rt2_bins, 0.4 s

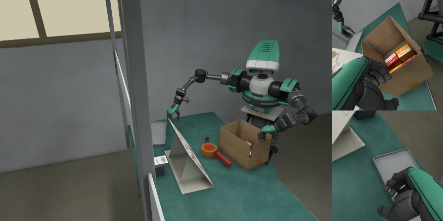R 615 -390 132, -16 7 -99, 96 -24 -17, 28, tips 16 25 125, 20 70 125, 4 66 125, -12 63 121, -28 68 109. L 565 295 220, 1 0 -100, 25 97 0, 40, tips 15 -19 124, 21 -74 126, 4 -74 125, -12 -75 121, -27 -77 110. Base. Camera 1767 699 1021, -62 -64 -45, -70 71 -5

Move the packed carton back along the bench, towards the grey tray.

0 95 197 169 130 118 198 148 128 127 128 128 128 128 128 131 128 128 132 129 128 132 128 128 119 129 128 128 128 148 128 128 128 128 128 128 128 128 128 128 128 128 128 128 128 128 128 128
